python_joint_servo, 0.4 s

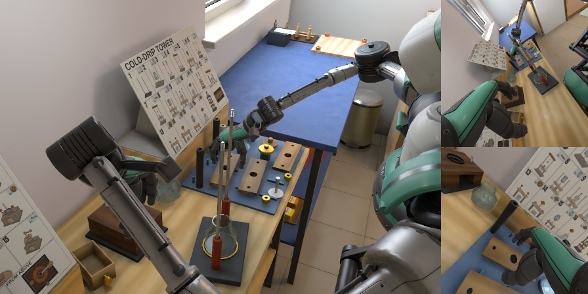R joints 89 62 -106 108 46 -46 62, 531 -233 853, 1 2 -100, 100 9 1, 68, tips 15 5 124, 24 89 125, 6 89 125, -10 40 66, -21 39 60. L joints 71 59 -37 87 106 -98 -50, 490 298 1100, 0 0 -100, -21 98 0, 66, tips 15 -6 124, 24 -86 125, 6 -87 126, -10 -40 66, -21 -39 60. Torso joints 268. Base. Camera 186 704 1565, 31 -78 -55, -92 -40 4
right.servo_j([1.553, 1.090, -1.846, 1.879, 0.805, -0.796, 1.075])
right.gripper.move(0.068)
right.move_thumb(0.015, 0.005, 0.124)
right.move_index(0.024, 0.089, 0.125)
right.move_middle(0.006, 0.089, 0.125)
right.move_ring(-0.010, 0.040, 0.066)
right.move_little(-0.021, 0.039, 0.060)
left.servo_j([1.238, 1.033, -0.648, 1.516, 1.843, -1.708, -0.866])
left.gripper.move(0.066)
left.move_thumb(0.015, -0.006, 0.124)
left.move_index(0.024, -0.086, 0.125)
left.move_middle(0.006, -0.087, 0.126)
left.move_ring(-0.010, -0.040, 0.066)
left.move_little(-0.021, -0.039, 0.060)
torso.move(0.268)
base.move(0.000, 0.000, 0.000)

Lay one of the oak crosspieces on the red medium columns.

right.servo_j([1.538, 1.042, -1.868, 1.761, 0.810, -0.764, 0.949])
right.move_ring(-0.010, 0.040, 0.067)
left.move_index(0.024, -0.087, 0.125)
